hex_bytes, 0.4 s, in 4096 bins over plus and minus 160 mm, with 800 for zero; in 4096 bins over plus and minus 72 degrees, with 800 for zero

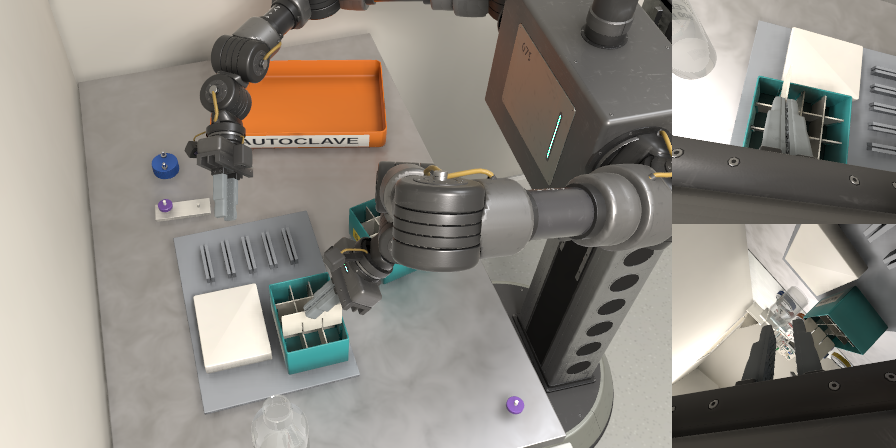R -186 1000 825, 3 44 -90, 42 81 41, 19. L -31 1034 651, -65 74 -18, -26 0 97, 1. Camera 1174, 0 78 62, 100 0 0

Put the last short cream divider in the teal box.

800800800800800800D2B7BA7FA857800800800FFF
